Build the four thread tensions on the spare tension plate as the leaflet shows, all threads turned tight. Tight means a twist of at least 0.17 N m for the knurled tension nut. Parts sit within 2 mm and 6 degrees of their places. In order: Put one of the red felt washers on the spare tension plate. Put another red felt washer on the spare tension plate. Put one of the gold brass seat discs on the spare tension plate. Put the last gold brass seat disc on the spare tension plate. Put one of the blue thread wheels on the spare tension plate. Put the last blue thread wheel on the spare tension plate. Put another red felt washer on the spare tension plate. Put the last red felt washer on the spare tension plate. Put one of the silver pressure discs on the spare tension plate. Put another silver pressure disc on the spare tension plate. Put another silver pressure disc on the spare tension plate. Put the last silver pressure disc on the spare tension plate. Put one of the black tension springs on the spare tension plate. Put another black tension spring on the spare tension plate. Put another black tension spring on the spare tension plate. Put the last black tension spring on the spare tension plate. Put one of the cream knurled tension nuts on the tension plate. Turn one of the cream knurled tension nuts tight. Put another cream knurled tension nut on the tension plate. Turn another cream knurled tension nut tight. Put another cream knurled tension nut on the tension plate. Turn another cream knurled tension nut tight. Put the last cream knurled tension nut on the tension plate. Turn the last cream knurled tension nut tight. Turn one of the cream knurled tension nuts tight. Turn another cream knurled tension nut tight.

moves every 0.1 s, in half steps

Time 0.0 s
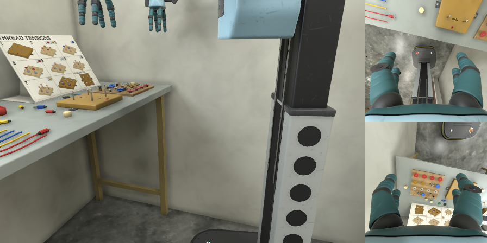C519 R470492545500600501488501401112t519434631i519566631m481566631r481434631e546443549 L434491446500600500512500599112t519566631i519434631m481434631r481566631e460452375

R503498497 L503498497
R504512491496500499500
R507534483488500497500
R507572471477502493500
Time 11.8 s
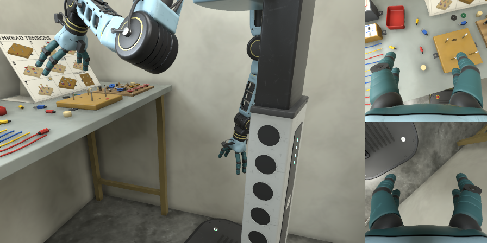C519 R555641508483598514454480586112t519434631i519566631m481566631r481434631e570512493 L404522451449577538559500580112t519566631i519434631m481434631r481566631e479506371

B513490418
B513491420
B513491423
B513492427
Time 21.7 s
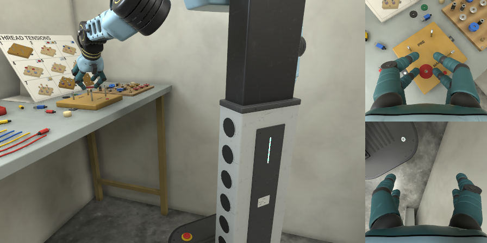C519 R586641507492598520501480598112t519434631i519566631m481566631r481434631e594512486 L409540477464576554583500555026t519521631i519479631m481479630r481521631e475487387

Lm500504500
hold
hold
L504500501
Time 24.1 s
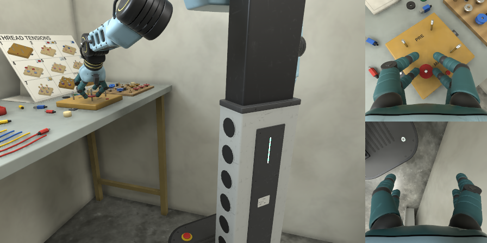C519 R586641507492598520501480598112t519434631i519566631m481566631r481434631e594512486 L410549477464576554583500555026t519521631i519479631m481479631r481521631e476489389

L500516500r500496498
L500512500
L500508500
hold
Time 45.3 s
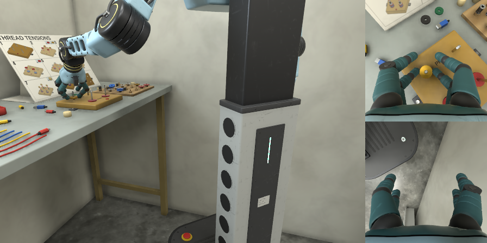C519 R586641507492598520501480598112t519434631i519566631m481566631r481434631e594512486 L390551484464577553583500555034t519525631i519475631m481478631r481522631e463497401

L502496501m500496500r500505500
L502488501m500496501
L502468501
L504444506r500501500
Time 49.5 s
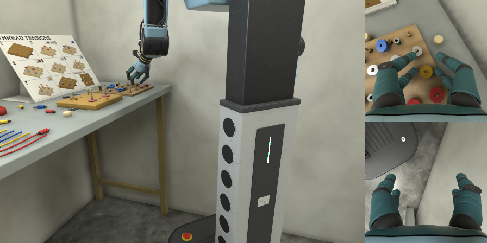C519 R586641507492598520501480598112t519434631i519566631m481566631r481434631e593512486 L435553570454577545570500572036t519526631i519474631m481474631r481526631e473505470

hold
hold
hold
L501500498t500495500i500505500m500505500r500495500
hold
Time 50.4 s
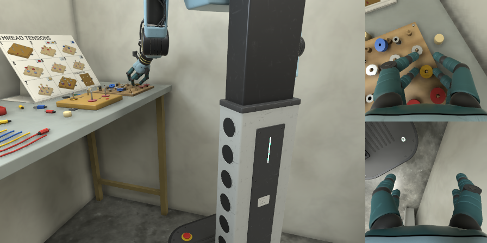C519 R586641507492598520501480598112t519434631i519566631m481566631r481434631e593512486 L435554570454577545570500572024t519520631i519480631m481478631r481521631e473505470

L500496500
L501490498m500506499
L499476497t500504502i500496502m500500501r500500501
L501462498
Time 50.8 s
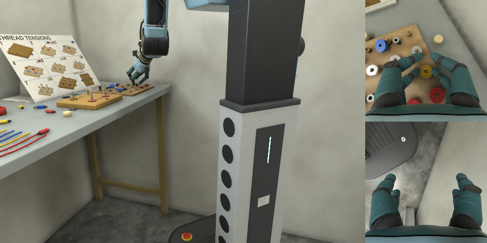C519 R586641507492598520501480598112t519434631i519566631m481566631r481434631e593512486 L435553570454577545570500572014t519516630i519485630m481480631r481520631e473506470

L494446487m500501501e492504488
L483430467e485510473
L466426439500502500500
L446434408500504500500i500499500m500502500r500498500
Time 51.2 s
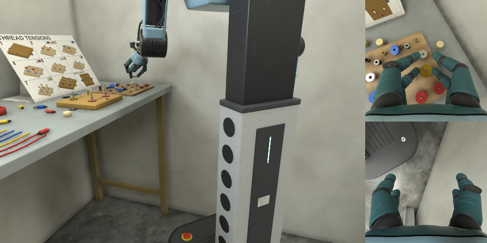C519 R586641507492598520501480598112t519434631i519566631m481566631r481434631e593512486 L433542566454577545570499571022t519519631i519481631m481479632r481521632e471507465

L433448386499508502500
L427462374499510502500
L425474369499512502500m500502499e459508387
L425482369498512499500r500497499e458498382
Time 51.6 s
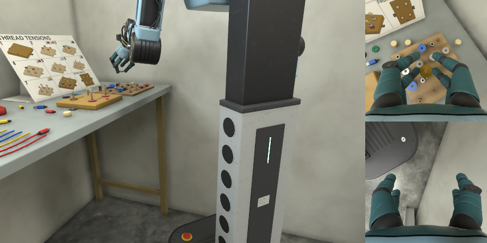C519 R586641507492598520501480598112t519434631i519566631m481566631r481434631e593512486 L421534545457576548574500567023t519520631i519481631m481480632r481521632e466511447

L425490369498512499500e460490379
L425496369498514499500m500502499
L425504369499514502500m500503499r500497499
L427510370499512502500
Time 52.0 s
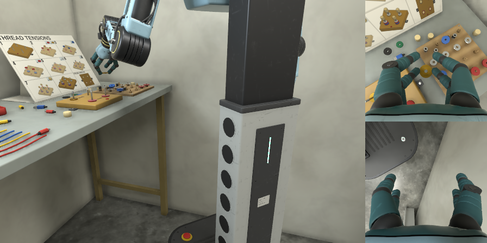C519 R586641507492598520501480598112t519434631i519566631m481566631r481434631e594512486 L408533523461577551579499561023t519520631i519481631m481480631r481520631e459508426

L434520384499510502500m500503499
L445532405500508500500r500497499
L462540433500506500500
L480544464
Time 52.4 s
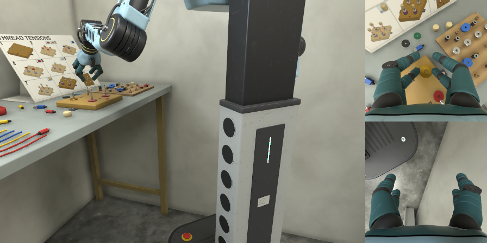C519 R586641507492598520501480598112t519434631i519566631m481566631r481434631e594512486 L397538505464576554583499556023t519520631i519481631m481480631r481520631e459503412

L494538487m500504499
Le499498497
L502508501
hold
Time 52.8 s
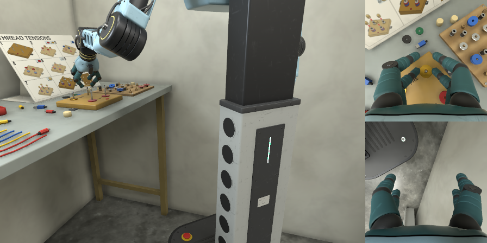C519 R586641507492598520501480598112t519434631i519566631m481566631r481434631e594512486 L396543503464576554583500556023t519520631i519481631m481480631r481520631e459502411

hold
Lr500497499
hold
Lm500504498r500497498
L504498501
hold
L504498501m500504499r500496499
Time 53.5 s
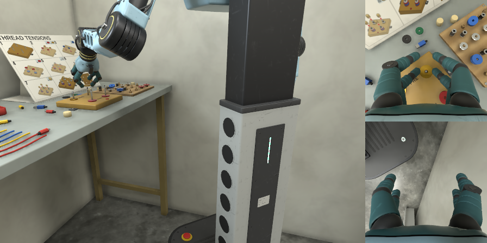C519 R586641507492598520501480598112t519434631i519566631m481566631r481434631e594512486 L396543503464577554583500556023t519520631i519481631m481480630r481520630e459502411

hold
hold
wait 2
Lm500504500
Lr500495500
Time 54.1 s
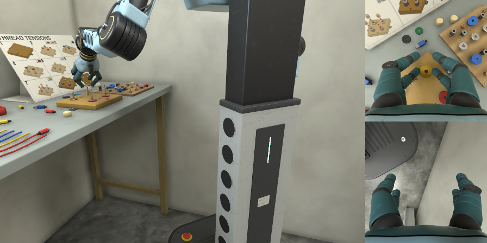C519 R586641507492598520501480598112t519434631i519566631m481566631r481434631e594512486 L397543504464576554583500556023t519520631i519481631m481480631r481520631e459502411

hold
hold
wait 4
L500500500
L501502498
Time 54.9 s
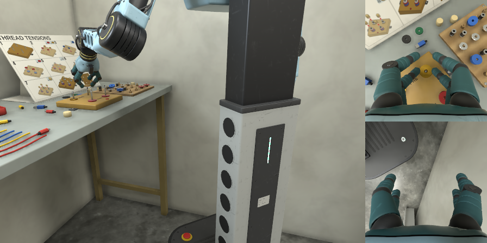C519 R586641507492598520501480598112t519434631i519566631m481566631r481434631e594512486 L397543504464576554583500556023t519520631i519481631m481480632r481520632e459502411

L501506498m500505498r500496498
L501508498
L502510501
L502510501
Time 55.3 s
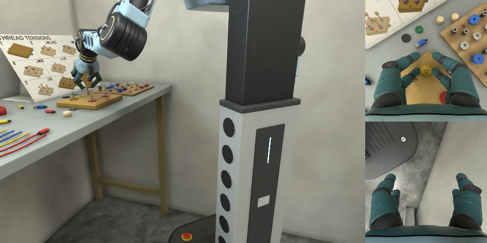C519 R586641507492598520501480598112t519434631i519566631m481566631r481434631e594512486 L397545504464577554583499556023t519520631i519481631m481480631r481520631e459502411

L502512501r500495499
L501514498
L501516498
L501518498
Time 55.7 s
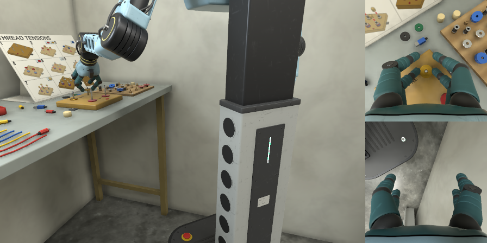C519 R586641507492598520501480598112t519434631i519566631m481566631r481434631e594512486 L396548503464577554583500556023t519520631i519481631m481480631r481520631e460503411

L502516501
L502514501m500505499
L502512501
L503510499
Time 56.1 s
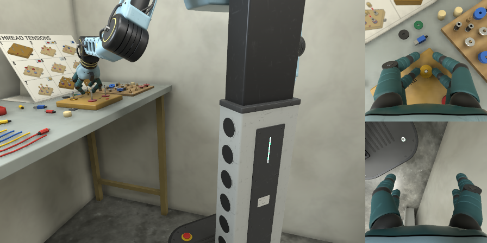C519 R586641507492598520501480598112t519434631i519566631m481566631r481434631e594512486 L396551504464577554583500556023t519520631i519481631m481480631r481520631e460503412

L503506499
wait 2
Lr500494499
hold
Lt500508500i500492500m500496499r500503499
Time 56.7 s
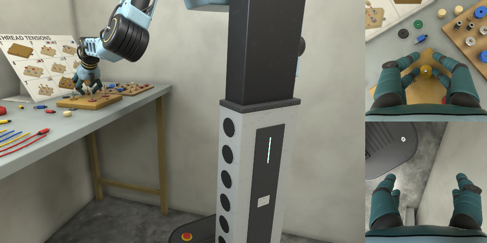C519 R586641507492598520501480598112t519434631i519566631m481566631r481434631e594512486 L397551504464576554583500556023t519520631i519480631m481480631r481520631e460503412

L500498500m500495499r500505499
Lm500494499r500506499
L500496500m500494500r500505500
L500482500r500504501
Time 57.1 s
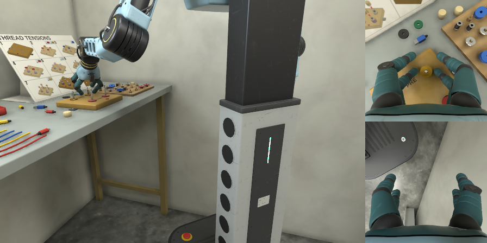C519 R586641507492598520501480598112t519434631i519566631m481566631r481434631e594512486 L396551504464577554583500556038t519527631i519473631m481474630r481526631e460503412

L503460499m500498501
L509434506500504500500
L519410518499512502500
L540412546499522502500
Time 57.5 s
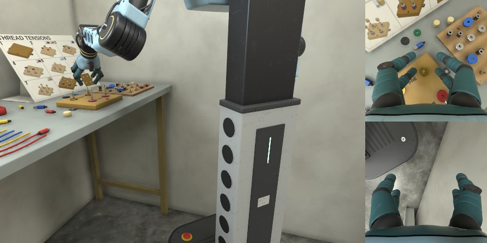C519 R586641507492598520501480598112t519434631i519566631m481566631r481434631e594512486 L398539505466576555585500553039t519528631i519473631m481472631r481527631e459502411

L568436578500532500500e460496525
L591472602500540500500e460502542
L600504611500546500500
L595530602500548500500
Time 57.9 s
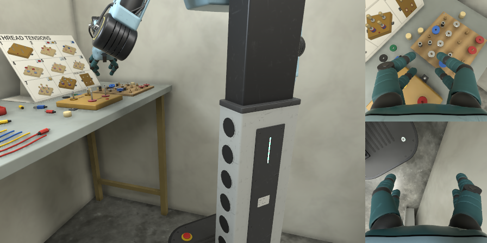C519 R586641507492598520501480598112t519434631i519566631m481566631r481434631e594512486 L414535523479577561595501531039t519528631i519473631m481472631r481527631e452502417

L578550585501544498500
L556558559501536498500
L534558533501524498500
L518544516503514499500
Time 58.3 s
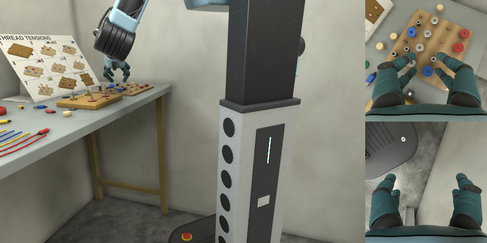C519 R586641507492598520501480598112t519434631i519566631m481566631r481434631e594512486 L423544533492577563599500512039t519528631i519473631m481472631r481527631e450504425

L507526505
L504510500
hold
hold
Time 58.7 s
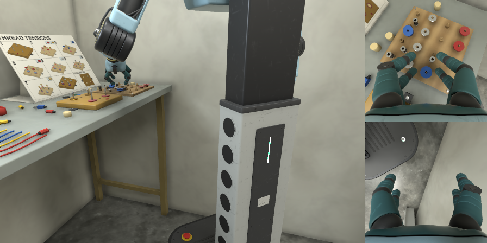C519 R586641507492598520501480598112t519434631i519566631m481566631r481434631e594512486 L424547533493576564599500510039t519528631i519473631m481472631r481527631e451504425

hold
L501514498
L503528497
L504536495
L503534497
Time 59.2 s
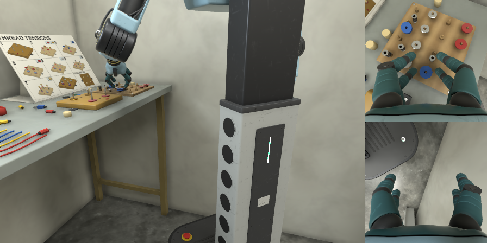C519 R586641507492598520501480598112t519434631i519566631m481566631r481434631e594512486 L424551533494576564599500510039t519528631i519473631m481472631r481527631e452504425

L501522498
hold
hold
hold
L501500498t500494500i500505500m500505500r500494500
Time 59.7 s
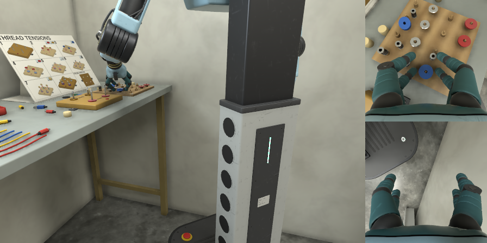C519 R586641507492598520501480598112t519434631i519566631m481566631r481434631e594512486 L424553533494576564599500510039t519528631i519473631m481472631r481527631e452505425

L498500499
Lt500494500i500505500m500505500r500494500
Lt500497499i500504499m500504499r500496499
Lt500494498i500509498m500509498r500491498
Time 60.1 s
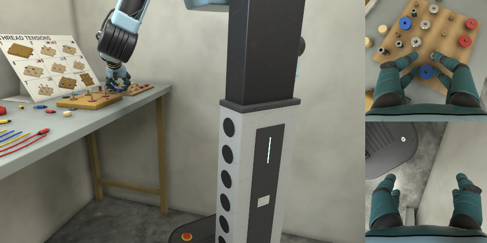C519 R586641507492598520501480598112t519434631i519566631m481566631r481434631e594512486 L424554533494576564599500510027t519521631i519478631m481478631r481522631e452505425

Lt500499500i500502500m500502500r500499500
Lt500501501r500499500
L501498498i500497501
L501492498
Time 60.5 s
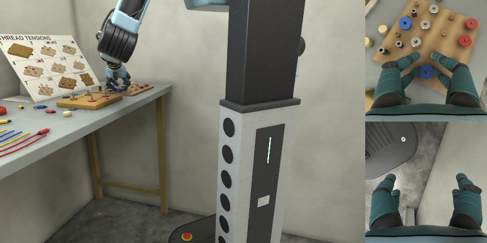C519 R586641507492598520501480598112t519434631i519566631m481566631r481434631e594512486 L424554533494576564599500510023t519520631i519480631m481479631r481522631e452505425

L501484498
L501468498r500498499
L500454494
L495434474500496500500m500502500r500498499
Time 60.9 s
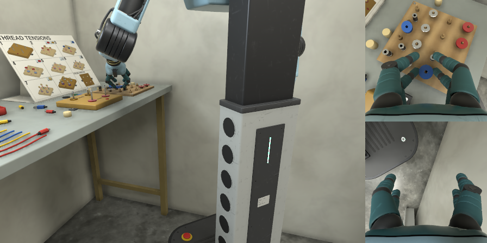C519 R586641507492598520501480598112t519434631i519566631m481566631r481434631e594512486 L423549532493576564599500510024t519520631i519480631m481478631r481521631e451504424

L490420449500492500500
L481424411500482500500
L474438380500474500500
L469458361498466499500r500498500
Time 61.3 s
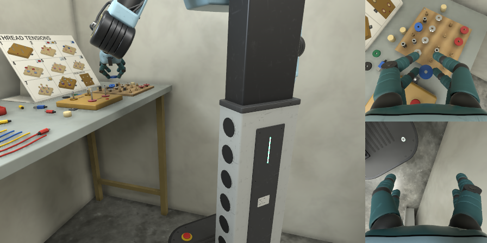C519 R586641507492598520501480598112t519434631i519566631m481566631r481434631e594512486 L420536519488576564598500519024t519520631i519479631m481478632r481521631e453500412

L467474354498462499500m500503499
L466490351498460499500r500497500
L467502354499460502500
L469514367499462502500e588460434
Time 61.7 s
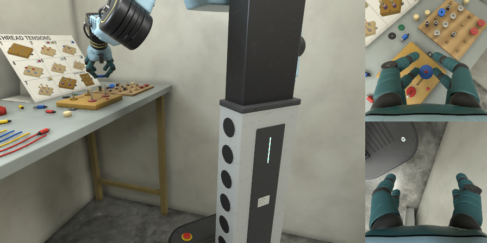C519 R586641507492598520501480598112t519434631i519566631m481566631r481434631e594512486 L414533494474576559591499541025t519520631i519479631m481479631r481521631e467494395

L473524388497468501500r500497499
L481532422497476501500m500503499
L489536453
L496526477
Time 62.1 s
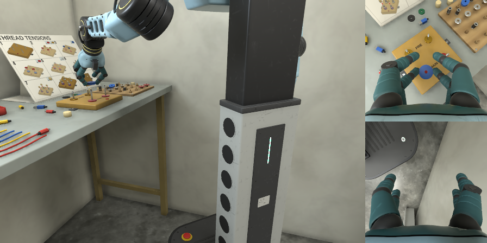C519 R586641507492598521501480598112t519434631i519566631m481566631r481434631e594512486 L410538478465576554584500554025t519520631i519479631m481479631r481521631e477489389

L499514491
L501504498500498500500
hold
hold
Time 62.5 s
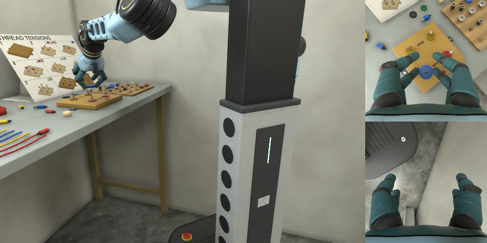C519 R586641507492598520501480598112t519434631i519566631m481566631r481434631e594512486 L410540477464576554583500555025t519520631i519479631m481479631r481521631e478489389

hold
Lr500496499
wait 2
L500502500m500504499
L497504501
L497506501
L499508502
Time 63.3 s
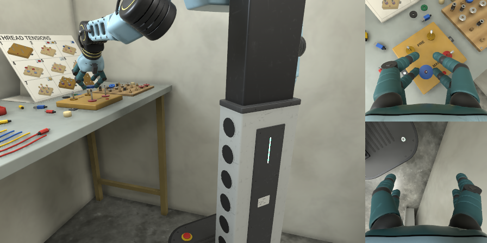C519 R586641507492598520501480598112t519434631i519566631m481566631r481434631e594512486 L409540477464576554583500556025t519520631i519479631m481479631r481521631e478490390

L502510501
L502512501
L501514498
L500516500
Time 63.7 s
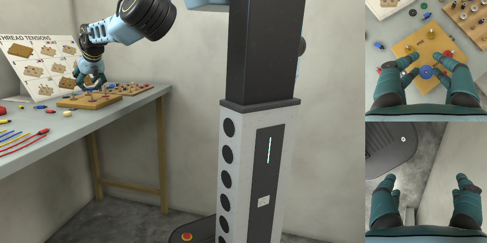C519 R586641507492598520501480598112t519434631i519566631m481566631r481434631e594512486 L409542477464577554583500556025t519520631i519479631m481479631r481521631e478490390

L500518500
L502518501r500496498
L502524501
L502528501
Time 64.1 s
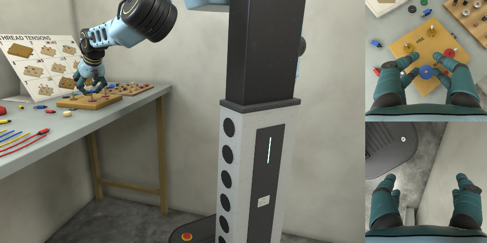C519 R586641507492598520501480598112t519434631i519566631m481566631r481434631e594512486 L410546477464577553583500556025t519520631i519479631m481479631r481521631e478491391

L500526500
L500520500m500504499
L500516500
L500512500
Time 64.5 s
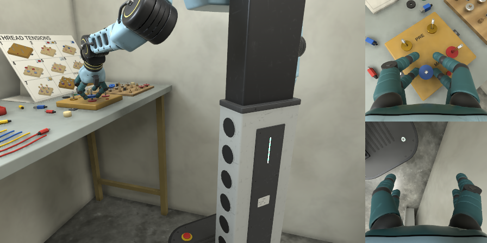C519 R586641507492598520501480598112t519434631i519566631m481566631r481434631e594512486 L409550477464576554583500556025t519520631i519479631m481479631r481521630e479492392

Lr500495500
hold
hold
hold
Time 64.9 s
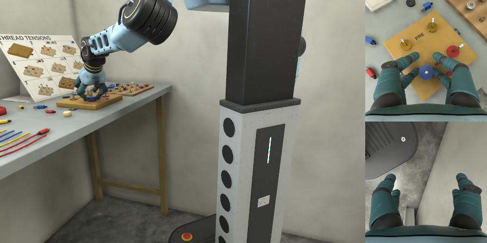C519 R586641507492598520501480598112t519434631i519566631m481566631r481434631e594512486 L409551477464576554583500556025t519520631i519479631m481479631r481521631e479492392

hold
Lt500507500i500493500m500496499r500503499
Lm500495499r500504499
L502498501m500494500r500505499
